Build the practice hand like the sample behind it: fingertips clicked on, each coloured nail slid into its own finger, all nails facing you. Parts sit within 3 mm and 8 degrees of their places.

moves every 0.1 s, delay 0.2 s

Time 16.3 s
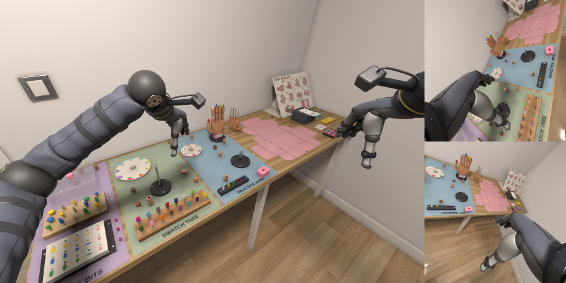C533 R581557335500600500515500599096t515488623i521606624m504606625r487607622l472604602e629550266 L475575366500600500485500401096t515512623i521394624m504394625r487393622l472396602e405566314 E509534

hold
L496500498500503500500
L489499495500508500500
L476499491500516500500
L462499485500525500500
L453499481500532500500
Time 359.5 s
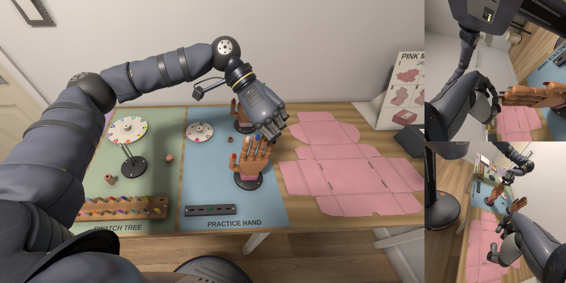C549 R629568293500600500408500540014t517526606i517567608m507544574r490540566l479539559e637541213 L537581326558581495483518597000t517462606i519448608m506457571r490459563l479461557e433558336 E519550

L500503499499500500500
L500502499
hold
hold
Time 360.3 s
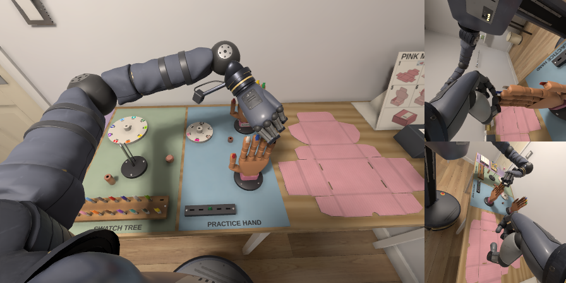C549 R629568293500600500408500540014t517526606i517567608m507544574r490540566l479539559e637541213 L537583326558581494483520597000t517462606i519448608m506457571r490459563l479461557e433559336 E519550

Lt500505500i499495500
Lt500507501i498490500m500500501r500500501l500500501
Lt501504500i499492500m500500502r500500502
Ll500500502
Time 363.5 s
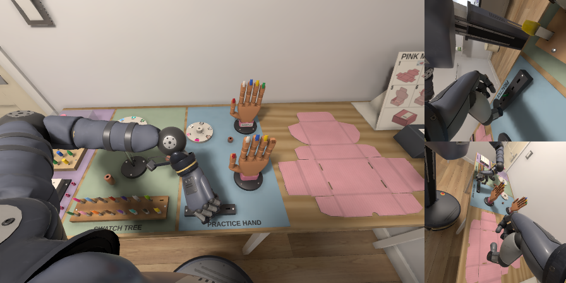C549 R629568293500600500408500540014t517526606i517567608m507544574r490540566l479539559e637541213 L501625298557582503495500600007t518469606i518437608m506457574r490459566l478461560e398570318 E519550

hold
hold
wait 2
L501505500500501500500
L501510500
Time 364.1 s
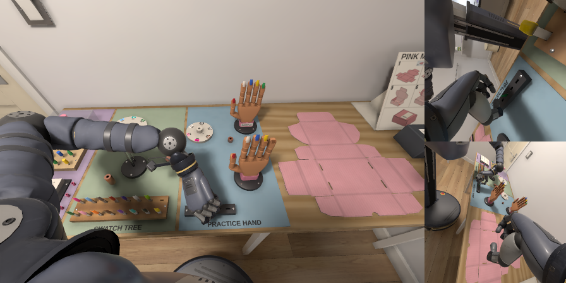C549 R629568293500600500408500540014t517526606i517567608m507544574r490540566l479539559e637541213 L501626298557582503495500600007t518469606i518437608m506457574r490459566l478461560e398571318 E519550

L500512500
L500511500
L500507500
hold
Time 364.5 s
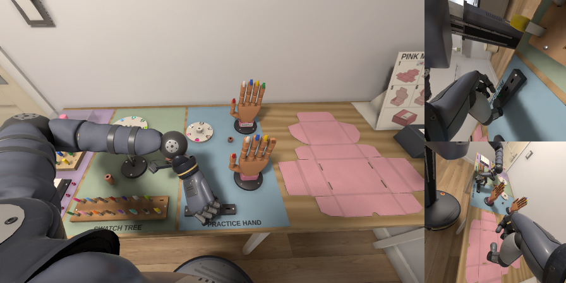C549 R629568293500600500408500540014t517526606i517567608m507544574r490540566l479539559e637541213 L501630298557582502496500600007t518469606i518437608m506457574r490459566l478461560e399572318 E519550

hold
Lt499496500i500505500
Lt500495500
Li501506500
Li501506499
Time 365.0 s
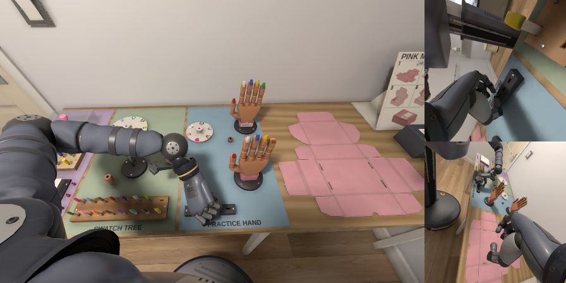C549 R629568293500600500408500540014t517526606i517567608m507544574r490540566l479539559e637541213 L501631298557582502496500600004t517467606i518439608m506457574r490459566l478461560e399573318 E519550

Lt500499500i501506499
Lt500499500i501505499
Lt499498500
Lt500497500i500502500
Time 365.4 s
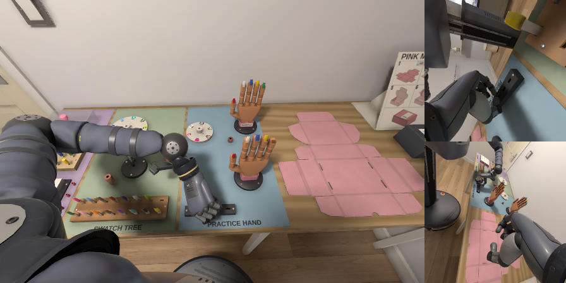C549 R629568293500600500408500540014t517526606i517567608m507544574r490540566l479539559e637541213 L501631298557582502496500600000t518464606i519446608m506457574r490459566l478461560e399573318 E519550

Lt500501500i499500500
Li500501499m500500499r500500499l501500499
Lt500499499i500502499m500500498r500500498
Ll500500498
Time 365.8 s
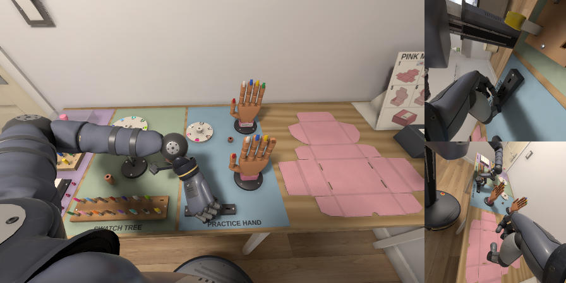C549 R629568293500600500408500540014t517526606i517567608m507544574r490540566l479539559e637541213 L501631298557582502496500600000t517463607i519447608m506457574r490459566l478461560e399573318 E519550

hold
Lm500500499r500500499
hold
hold
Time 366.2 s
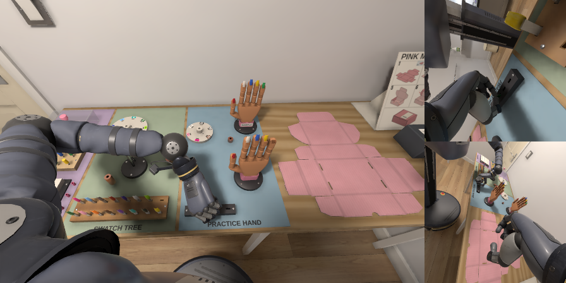C549 R629568293500600500408500540014t517526606i517567608m507544574r490540566l479539559e637541213 L501631298557582502496500600000t517463606i519448608m506457572r490460564l478461558e399573318 E519550

L500497500
L500494500
L500492500
L500490500
L500484500
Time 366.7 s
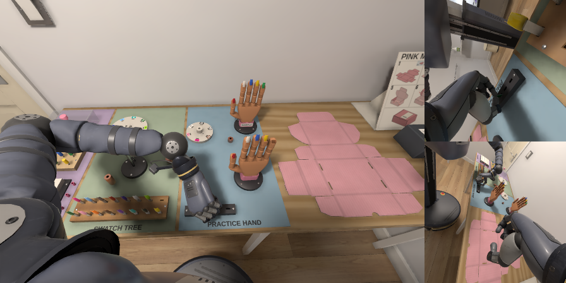C549 R629568293500600500408500540014t517526606i517567608m507544574r490540566l479539559e637541213 L501630298557582502496500600000t517463606i519448608m506457572r490460564l478461558e399573318 E519550

L500477500
L504468501499500500500e501487505
L511460502e509484511
L523455505498500500500e520486518
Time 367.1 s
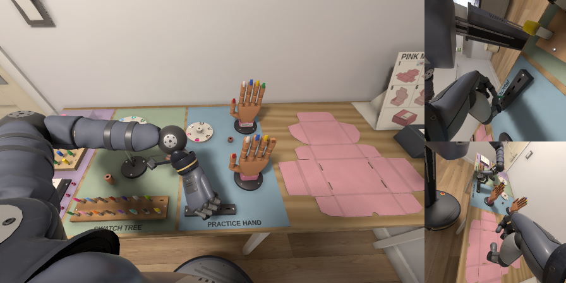C549 R629568293500600500408500540014t517526606i517567608m507544574r490540566l479539559e637541213 L501623298557582503496500600000t517463606i519448608m506457572r490460564l478461558e399570318 E519550

L534453508e533486524
L542453510497499500500e540486526
L545454510497499500500e547484525
L546456512497499500500e546485521
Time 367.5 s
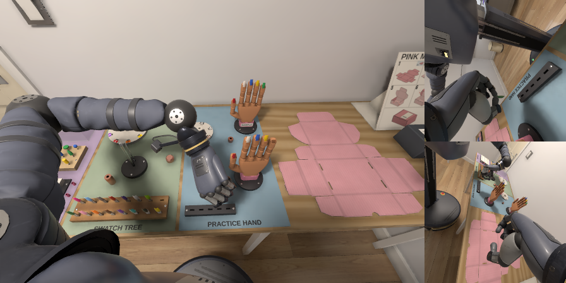C549 R629568293500600500408500540014t517526606i517567608m507544574r490540566l479539559e637541213 L513601301557582500496502600000t517463606i519448608m506457571r490460564l478461558e412562328 E519550

L544458516496499500500e546484517
Re500500500 L540464522496499499500e542486512
L534472528496500499500e536491508
L524482534495499499500e526496504
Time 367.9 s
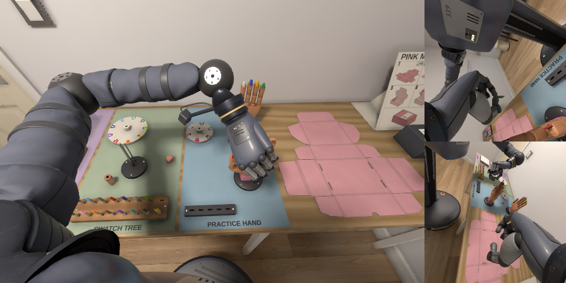C549 R629567293500600500408500540014t517526606i517567608m507544574r490540566l479539559e637541213 L530584306557582497495507600000t517463606i519448608m506457571r490460564l478461558e427556335 E519550

Re500500500 L513494536495499500500e518502502
L507500532496499500500e511503501
L505503524
L503505513
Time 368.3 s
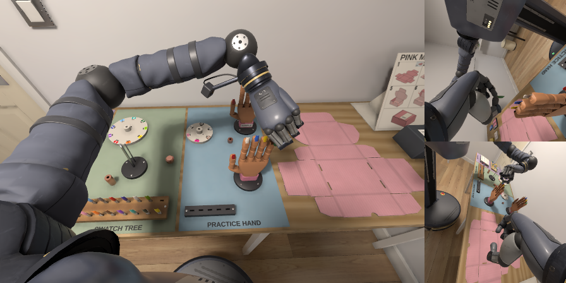C549 R629568293500600500408500540014t517526606i517567608m507544574r490540566l479539559e637541213 L541577320557582491494515599000t517463606i519449608m506457571r490460564l478461558e439555338 E519550

L501507504500500500500
L499506500
L499504500
hold
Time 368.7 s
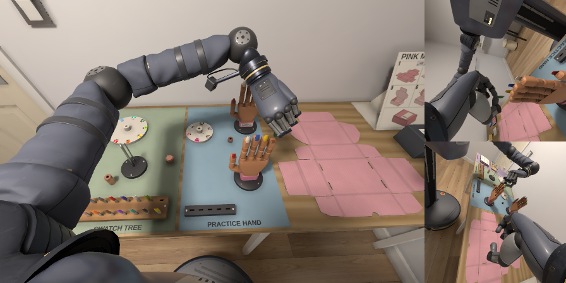C549 R629568293500600500408500540014t517526606i517567608m507544574r490540566l479539559e637541213 L542578326557582490494517598000t517463606i519449608m506457571r490460564l478461558e442556338 E519550

hold
hold
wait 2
L500502498503498499500
L500504496505497498500
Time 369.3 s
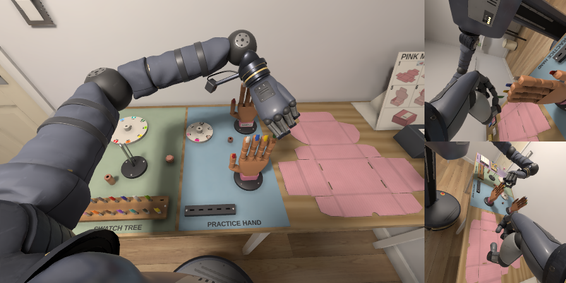C549 R629568293500600500408500540014t517526606i517567608m507544574r490540566l479539559e637541213 L542579326557582490494517598000t517463606i519449608m506457571r490460564l478461558e442557338 E519550

L500506496504498499500
L500507498502499500500
L500507501
L500506503
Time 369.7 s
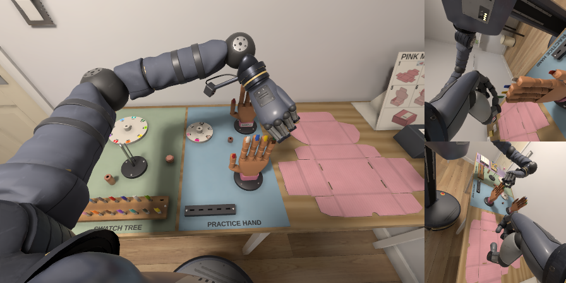C549 R629568293500600500408500540014t517526606i517567608m507544574r490540566l479539559e637541213 L542581325558581495491512599000t517463606i519449608m506457571r490460564l478461558e440557337 E519550

L500506502
L500506500
L500505499499500500500
L499503499
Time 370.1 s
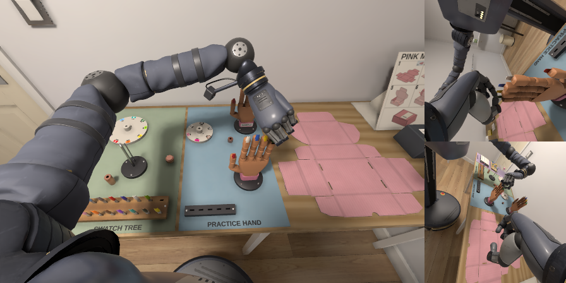C549 R629568293500600500408500540014t517526606i517567608m507544574r490540566l479539559e637541213 L542584326558581496491511599000t517463606i519449608m506457571r490460564l478461558e440558337 E519550

L500502500499500500500
hold
hold
hold
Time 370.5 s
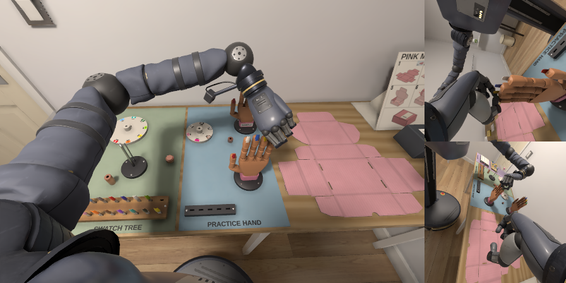C549 R629568293500600500408500540014t517526606i517567608m507544574r490540566l479539559e637541213 L542586326558581495491513599000t517463606i519449608m506457571r490460564l478461558e440560337 E519550

L499499500t500499500
Lt500501500i500501500
Lt500502500i500498500
Lt500503500i500497500
Lt500504500i499495500
Lt500506500i498490500m500500501r500500501l500500501
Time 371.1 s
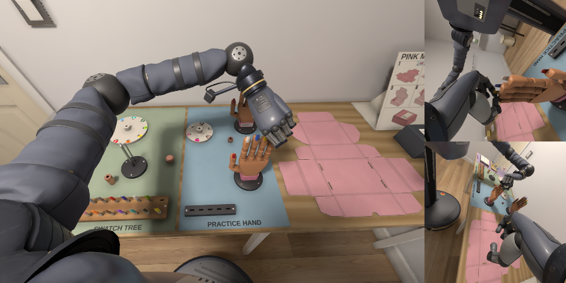C549 R629568293500600500408500540014t517526606i517567608m507544574r490540566l479539559e637541213 L542585326558581495491513599000t517465607i519448608m506457571r490460564l478461558e440560337 E519550

Lt500503500i499492500m500500502r500500502
Ll501500502
hold
Lm500500501r500500501
